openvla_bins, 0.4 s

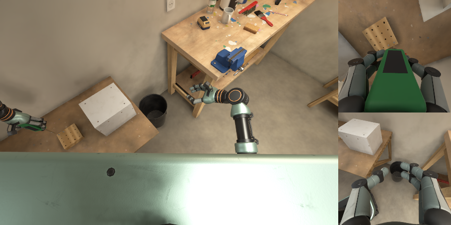R 114 -99 730, -70 -18 70, 50 -81 29, 26, tips 0 -22 146, 12 21 147, -12 22 147. L -695 75 739, -1 42 91, -98 17 -9, 35, tips 0 26 145, 12 -26 146, -12 -26 146. Base. Camera 897, 0 -42 -91

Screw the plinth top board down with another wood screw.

128 128 128 128 128 128 54 128 128 128 128 128 128 128 128 128 128 134 143 128 128 128 40 128 128 128 128 128 128 128 128 128 128 128 128
